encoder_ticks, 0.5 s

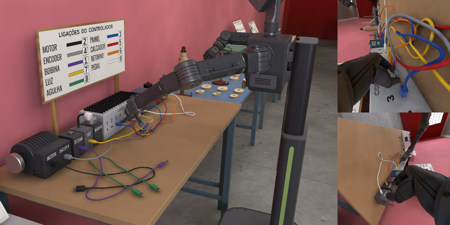R joints 119 95 -118 109 126 -57 -104, 450 -369 224, 58 5 -81, -9 100 0, 14, tips 12 21 104, 13 58 105, 6 36 62, -8 34 55, -18 33 50. L joints 84 50 -122 68 11 27 13, 642 286 53, 74 -5 -67, 3 100 -3, 3, tips 12 -28 104, 13 -50 105, 6 -38 52, -9 -36 47, -18 -35 43. Torso joints 761. Base. Camera -144 1684 652, 35 -88 -33, -92 -38 2
3407,3128,700,3289,3478,1395,869,14,12,21,104,13,58,105,6,36,62,-8,34,55,-18,33,50,3004,2618,658,2826,2169,2359,2191,3,12,-28,104,13,-50,105,6,-38,52,-9,-36,47,-18,-35,43,761,0,0,2048

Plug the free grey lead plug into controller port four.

3407,3125,699,3287,3479,1396,868,14,13,21,104,12,57,105,6,36,62,-8,33,55,-18,33,49,3000,2604,660,2808,2170,2361,2195,0,14,-49,95,18,-28,96,6,-38,52,-9,-36,47,-18,-35,43,761,0,0,2048
